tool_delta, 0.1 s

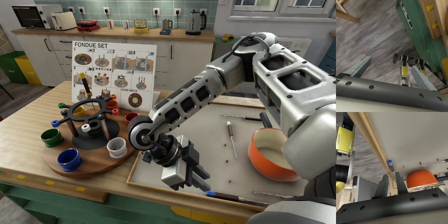R 92 379 211, 69 71 -12, 17 0 99, 21. L -436 220 -34, 0 100 0, 82 0 57, 110. Base. Head -34 37. Camera 451, 0 61 80, 100 0 0

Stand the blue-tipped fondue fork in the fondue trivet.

R501498511500500500500 L500500500 B500500500
